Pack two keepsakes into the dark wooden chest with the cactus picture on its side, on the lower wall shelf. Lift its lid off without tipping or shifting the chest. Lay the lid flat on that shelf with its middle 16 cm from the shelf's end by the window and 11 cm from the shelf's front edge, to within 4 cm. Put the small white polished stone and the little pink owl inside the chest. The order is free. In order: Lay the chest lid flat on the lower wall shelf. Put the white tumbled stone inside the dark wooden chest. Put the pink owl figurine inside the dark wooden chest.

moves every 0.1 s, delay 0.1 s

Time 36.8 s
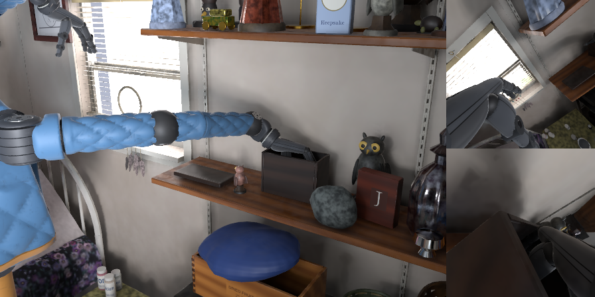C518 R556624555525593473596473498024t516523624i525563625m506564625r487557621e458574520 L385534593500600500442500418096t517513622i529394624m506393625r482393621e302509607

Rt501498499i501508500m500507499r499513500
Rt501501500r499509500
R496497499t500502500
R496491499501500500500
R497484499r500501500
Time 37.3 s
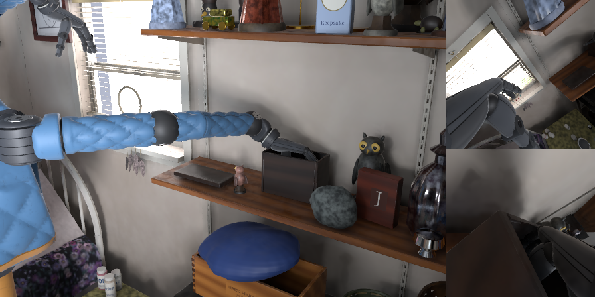C518 R555624555525593473596474498035t517521624i526572625m506573624r485572621e458574520 L385534593500600500442500418096t517513622i529394624m506393625r482393621e302509607

R497477499501501499500
R496472500501502499500
R496468500501502499500
R496467500502502499500
R496469499502502499500
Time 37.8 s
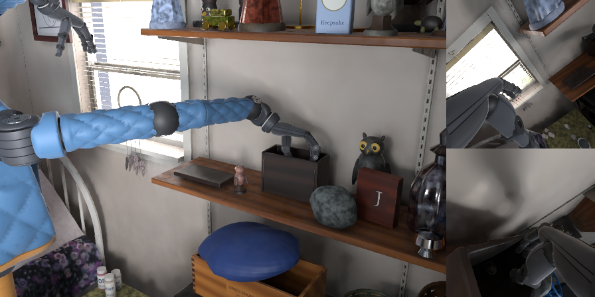C518 R555610555525593474596472495035t517521623i526572625m506573624r485572621e458568518 L385534593500600500442500418096t517513622i529394623m506393625r482393621e302509607

R496472499
R497475499501501499500
R497480500m500499500
R496488500500501499500
R496495499
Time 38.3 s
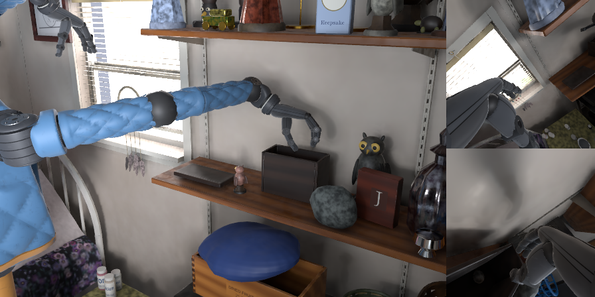C518 R555598556526593476595471492034t517521623i526572625m506572624r485572621e457562519 L385533593500600500442500418096t517513622i529394623m506393625r482393621e302509607

hold
hold
hold
hold
R497499499
hold
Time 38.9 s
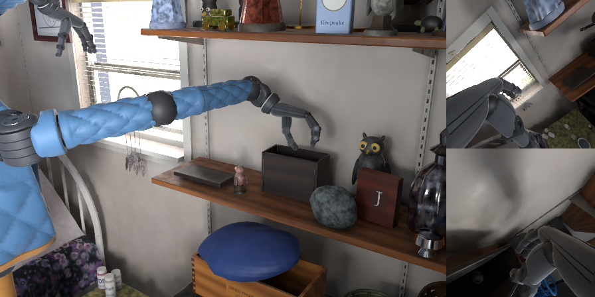C518 R555598556526593475595471491034t517521623i526572625m506572624r485572621e457562519 L385534593500600500442500418096t517513622i529394624m506393625r482393621e302509607

hold
hold
R490497500502501501500t500497500i500503500m500503500r500503500
R483495503505502503500t500492500i501508500m500509500r499508500
R476493505505502504500t500487500i501513500m500514500r499513500
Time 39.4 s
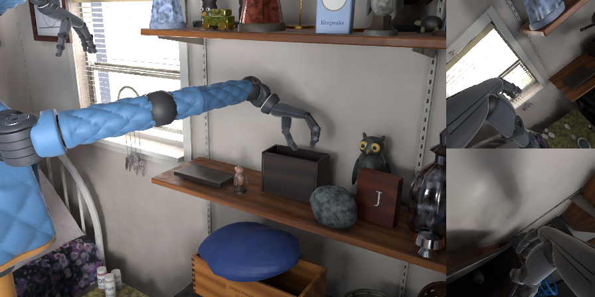C518 R554598556525594476595472490035t517521623i526573625m506572624r485573621e458561518 L385534594500600500442500418096t517513622i529394623m506393625r482393621e302509607

R469493507505502504500
R462493510505502504500
R457493512505502504500
R455495512505502504500
R455499511505502504500
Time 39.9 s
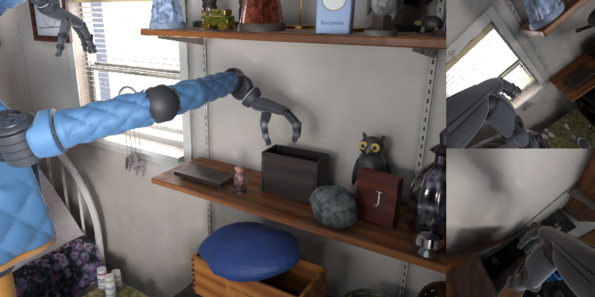C518 R537595561518597485597480485061t517508624i527585625m506586624r484586621e460555505 L385533593500600500442500418096t517513622i529394623m506393625r482393621e302509607

R458503509505502504500
R461506506504501504500
R466510504504501504500
R471514502504501504500
R479517499503501503500
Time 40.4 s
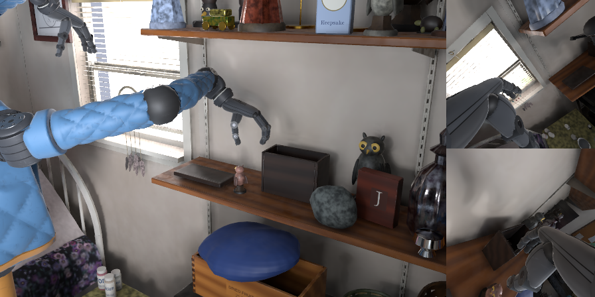C518 R516598566512599493597487480061t517508624i527585625m506586624r484586621e461555498 L385533593500600500442500418096t517513622i529394624m506393625r482393621e302509607

R485517497503500503500
R490516496503500503500
R493513496503500503500
R496507497
hold
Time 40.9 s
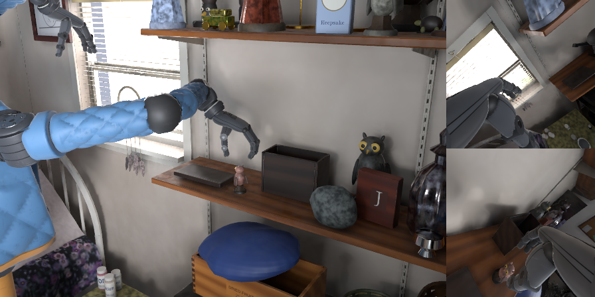C518 R509608565506600499598494479061t517508624i527585625m506586624r484586621e463558493 L385534593500600500442500418096t517513622i529394623m506393625r482393621e302509607

hold
hold
hold
R499498500
hold
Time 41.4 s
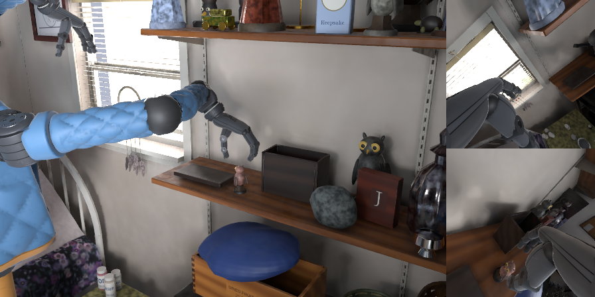C518 R509609564505600499598495479061t517508624i527585625m506586624r484586621e463559492 L385534594500600500442500418096t517513622i529394624m506393625r482393621e302509607

hold
hold
R498507499500498500500
R499516497500496500500
R500522496500496500500
R500524497500497500500
